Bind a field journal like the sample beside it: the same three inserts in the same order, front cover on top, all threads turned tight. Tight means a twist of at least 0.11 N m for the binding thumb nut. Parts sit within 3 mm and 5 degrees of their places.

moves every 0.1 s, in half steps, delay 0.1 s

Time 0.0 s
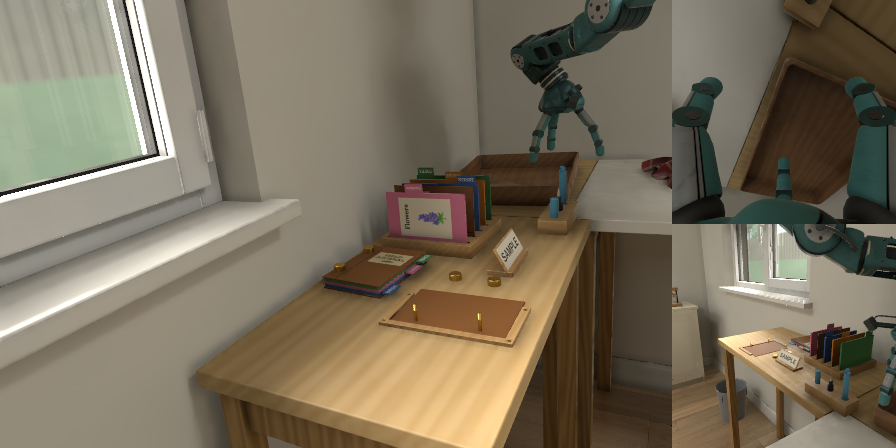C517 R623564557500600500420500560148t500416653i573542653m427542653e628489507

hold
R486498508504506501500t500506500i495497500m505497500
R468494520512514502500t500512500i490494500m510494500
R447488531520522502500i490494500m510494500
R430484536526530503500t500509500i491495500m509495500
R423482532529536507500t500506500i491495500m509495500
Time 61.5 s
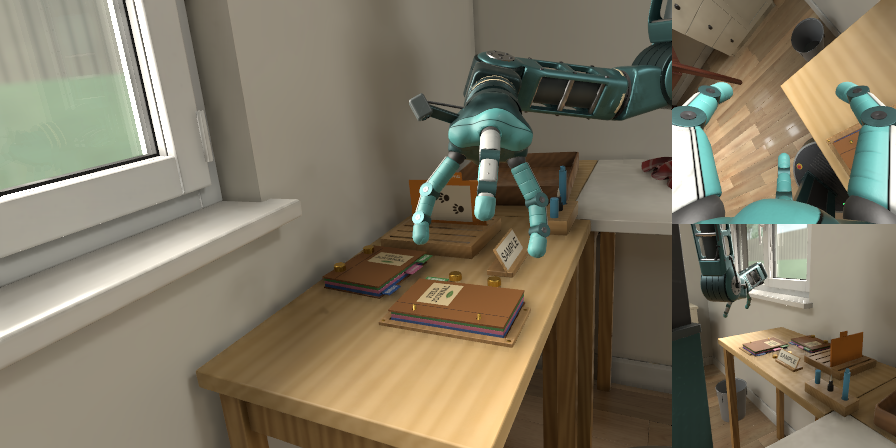C517 R528548385470581449510556583128t500428653i563536653m437536653e612518436

R468524543542486547500t500505500i491495500m509495500
R467520545542484547500t500506500i490494500m510494500
R468516543545482545500t500507500i489494500m511494500
R468512541545478543500t500508500i490494500m510494500
R473506536545476541500t500508500i490494500m510494500
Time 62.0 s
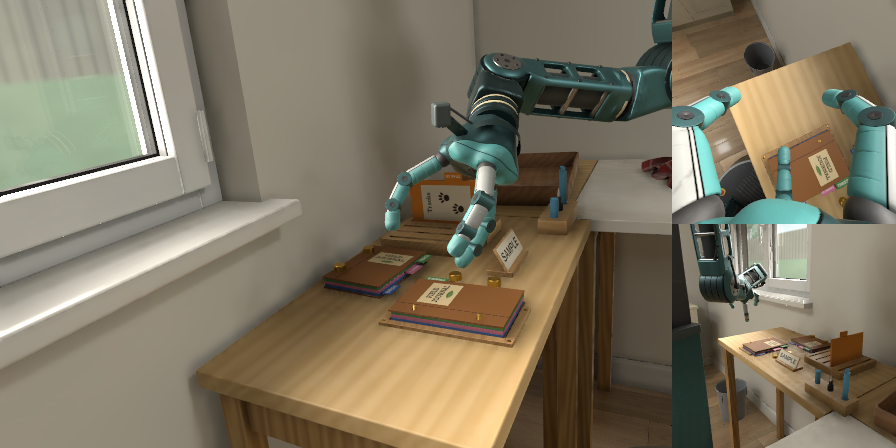C517 R518554397442577474480517596100t500437652i549528652m451528652e614518437

R475504534545474541500t500508500i490494497m510494497
R478502530546474539500t500508500i490494493m510494493
R480500529544472537500t500508500i490494489m510494489
R485498524544468535500t500510500i489494487m511494487
R488500520547466531500t500512494i490494490m510494490
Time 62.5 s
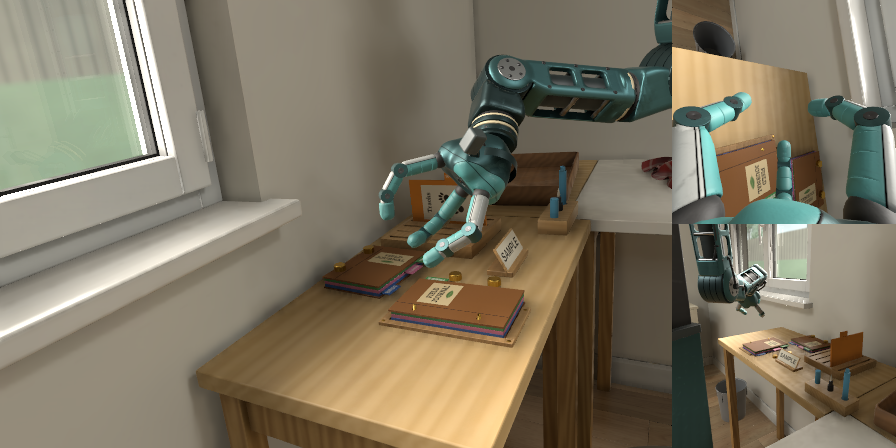C517 R512554406421560485459467585067t500450652i533519644m467519644e615518437

R490500519547466529500t500512490i491495495m509495495
R493500515545464529500t500511486i497499498m503498498
R498500512546462527500t500511489i496498499m504498499
R502504511547460523500t500510494m502499500
R504506509547460521500t500508498
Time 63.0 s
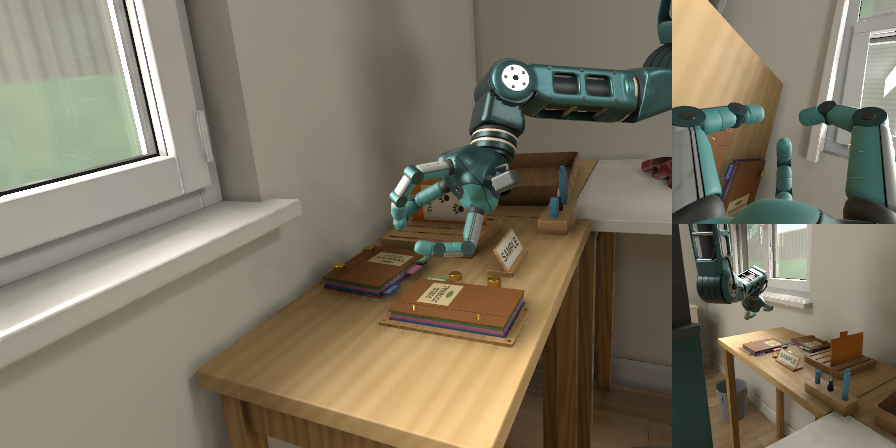C517 R510554410413545479451426546040t500469638i523513636m477513636e617518437

R509510508547458519500t500500502i498499499m502499499
R511512506546458515500t500499501i492495496m508495496
R515516509546458513500t500497499i500500501m501500500
R519518510547456511500t500503498i501500501
R524522511548454507500t500504499i504502502
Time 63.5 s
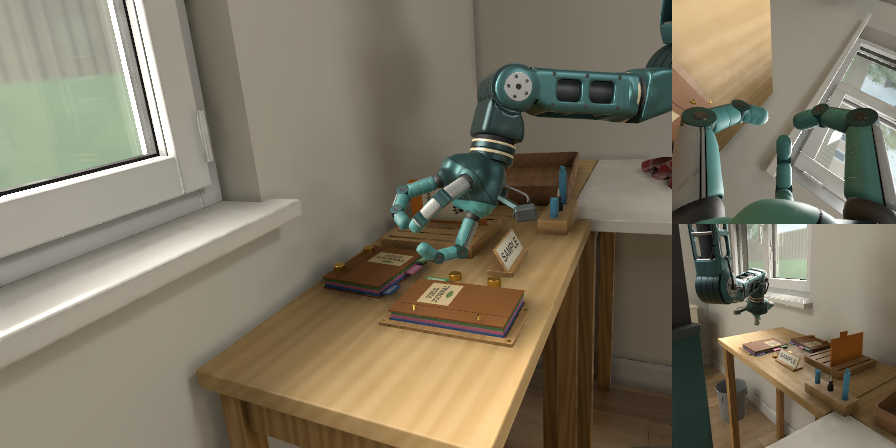C517 R513557412418544464456411491031t500471637i518511635m482511635e618518437

R526524513546454505500
R527526517547454501500
R530528522547456499500
R534530525545454496500
R538530527546454492500
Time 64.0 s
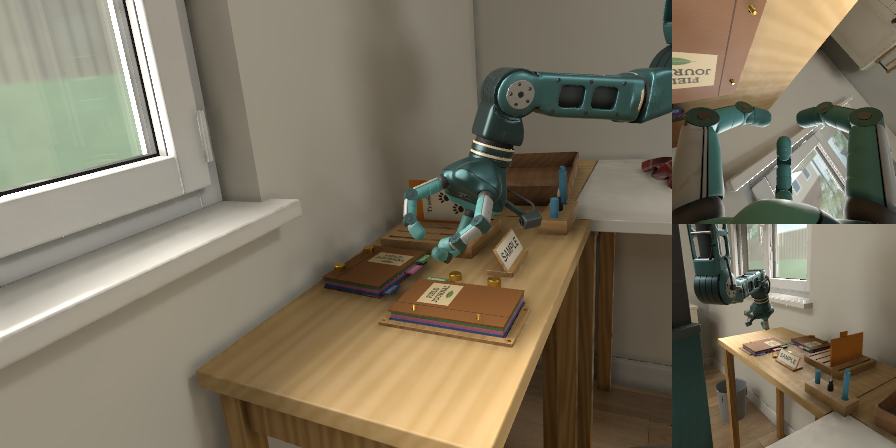C517 R521564417435561455473426439032t500475637i521512636m479512636e619518437

R538530534547454490500
R540528538545456488500
R545526545546456484500
R547522552544456482500
R549520556544456480500
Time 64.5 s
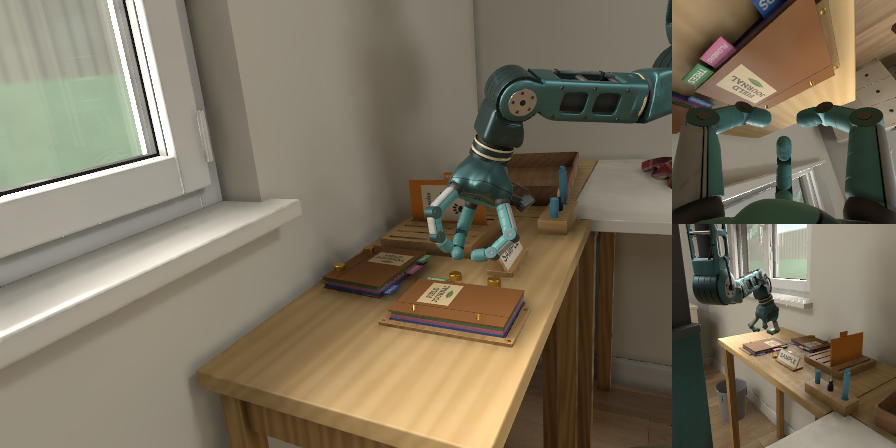C517 R533572427462585463500460408032t500475637i521512636m479512636e620519437

R548516558545458476500
R550510560544460474500
R547506562542462471500
R542514557535468474500
R533526543528476481500
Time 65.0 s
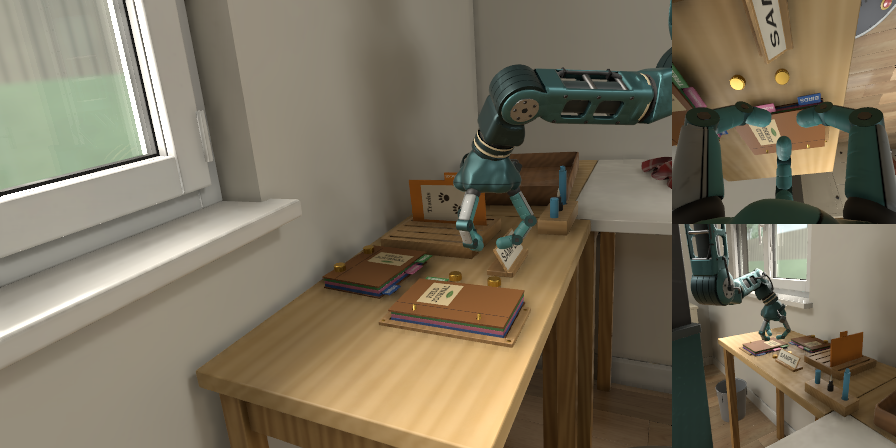C517 R546576444493599491531493405032t500475637i521512636m479512636e622519438

R518534524516486489500
R507536507
R500524500
hold
hold
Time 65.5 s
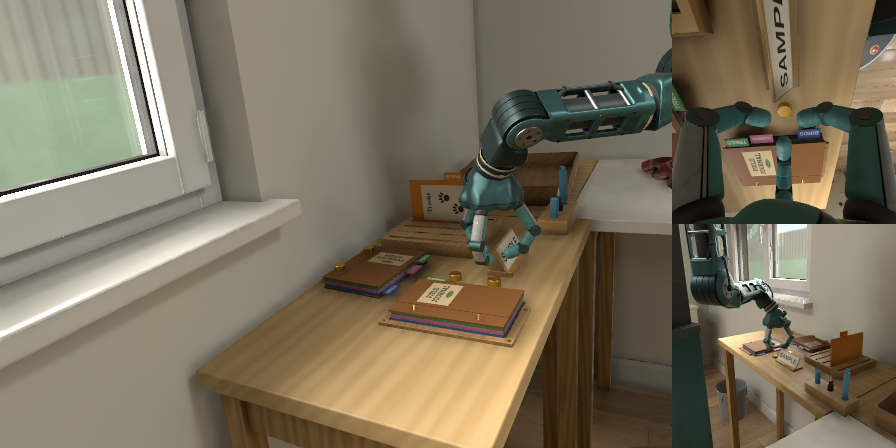C517 R550584449500600500539500408032t500475637i521512636m479512636e622519438

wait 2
R501516496t500501499
R499534494i499499500m501500500
R499538494t500501500
R501532496t500501500
R504526501
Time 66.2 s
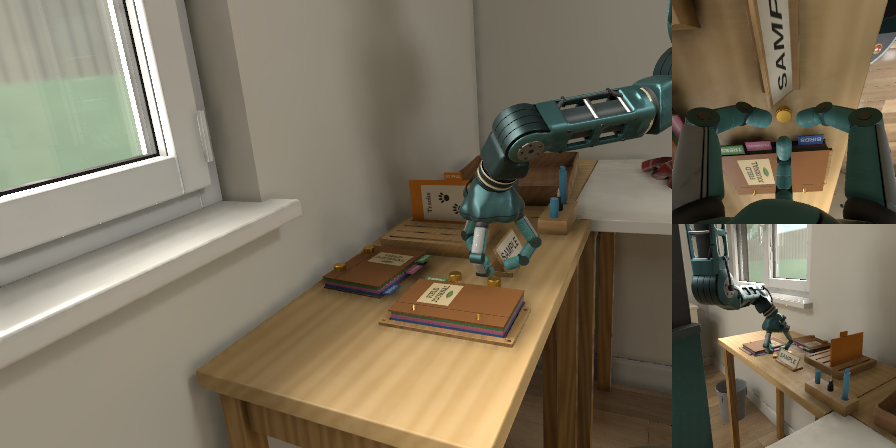C517 R550589448500600500539500408031t500476636i521512636m479512636e621519437

R503522505
R503516505
R503512505
R504508503
hold
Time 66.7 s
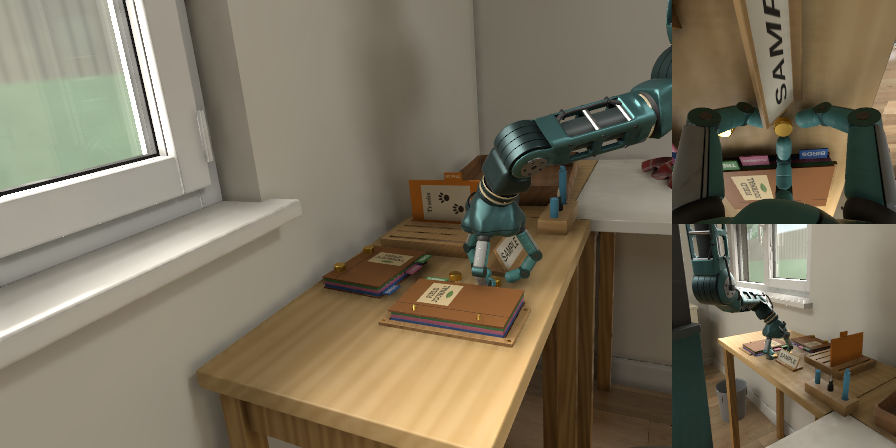C517 R551594448500600500539500408030t500477636i520512636m480512636e621519437

hold
Rt500502500i498499500m502499500
Rt500504500i496498500m504498500
Rt500504500
Rt500504500i496498500m504498500
Rt500504500i496498500m504498500
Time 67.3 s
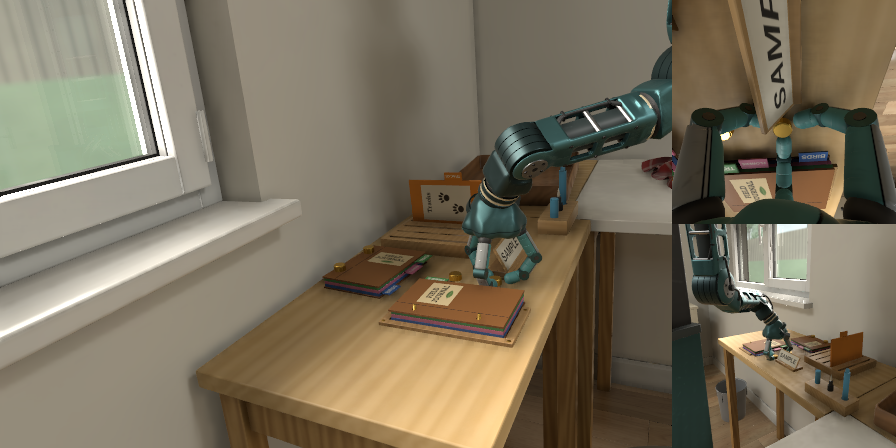C517 R551595448500600500539500408023t500480636i518510636m483510636e621519437

Rt500499500i496498500m500500501
Ri496498500m499500500
Rt500501499i498499499m503498498
Rt500505497i495497496m507496495
Rm507496496
